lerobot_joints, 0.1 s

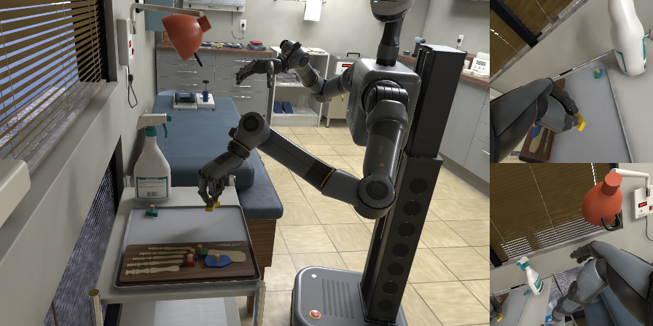R joints 25 57 -3 135 -122 60 -97, 479 -45 1131, 24 81 -54, 97 -18 17, 96, tips 17 -13 122, 29 106 124, 6 107 125, -18 107 121. L joints 2 51 -3 120 18 -91 64, 521 431 902, 4 2 -100, -73 -68 -4, 2, tips 17 -37 123, 24 -56 125, 6 -55 124, -13 -41 58. Torso joints 609. Camera 333 1336 1414, 10 -91 -40, -99 -14 6
{"right_j1.pos": 25.1, "right_j2.pos": 57.3, "right_j3.pos": -3.1, "right_j4.pos": 134.7, "right_j5.pos": -121.5, "right_j6.pos": 59.9, "right_j7.pos": -97.2, "right_grip.pos": 100, "right_thumb_x.pos": 16.8, "right_thumb_y.pos": -12.7, "right_thumb_z.pos": 121.9, "right_index_x.pos": 29.1, "right_index_y.pos": 105.9, "right_index_z.pos": 123.5, "right_middle_x.pos": 5.6, "right_middle_y.pos": 107.0, "right_middle_z.pos": 124.6, "right_ring_x.pos": -18.0, "right_ring_y.pos": 106.8, "right_ring_z.pos": 121.1, "left_j1.pos": 1.7, "left_j2.pos": 51.2, "left_j3.pos": -3.3, "left_j4.pos": 120.3, "left_j5.pos": 18.3, "left_j6.pos": -91.0, "left_j7.pos": 63.8, "left_grip.pos": 2, "left_thumb_x.pos": 16.6, "left_thumb_y.pos": -36.6, "left_thumb_z.pos": 123.3, "left_index_x.pos": 24.3, "left_index_y.pos": -55.8, "left_index_z.pos": 124.9, "left_middle_x.pos": 5.6, "left_middle_y.pos": -54.6, "left_middle_z.pos": 124.4, "left_ring_x.pos": -13.4, "left_ring_y.pos": -41.2, "left_ring_z.pos": 58.2, "t1.pos": 609.2}

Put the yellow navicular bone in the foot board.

{"right_j1.pos": 25.1, "right_j2.pos": 57.3, "right_j3.pos": -3.2, "right_j4.pos": 134.7, "right_j5.pos": -121.5, "right_j6.pos": 59.9, "right_j7.pos": -97.2, "right_grip.pos": 100, "right_thumb_x.pos": 16.8, "right_thumb_y.pos": -12.7, "right_thumb_z.pos": 121.9, "right_index_x.pos": 29.1, "right_index_y.pos": 105.9, "right_index_z.pos": 123.5, "right_middle_x.pos": 5.6, "right_middle_y.pos": 107.0, "right_middle_z.pos": 124.6, "right_ring_x.pos": -18.0, "right_ring_y.pos": 106.8, "right_ring_z.pos": 121.1, "left_j1.pos": 1.7, "left_j2.pos": 51.1, "left_j3.pos": -0.2, "left_j4.pos": 115.4, "left_j5.pos": 16.3, "left_j6.pos": -92.7, "left_j7.pos": 67.1, "left_grip.pos": 0, "left_thumb_x.pos": 17.8, "left_thumb_y.pos": -45.1, "left_thumb_z.pos": 121.4, "left_index_x.pos": 23.8, "left_index_y.pos": -49.4, "left_index_z.pos": 122.5, "left_middle_x.pos": 5.6, "left_middle_y.pos": -50.9, "left_middle_z.pos": 122.4, "left_ring_x.pos": -13.3, "left_ring_y.pos": -41.7, "left_ring_z.pos": 57.4, "t1.pos": 609.2}
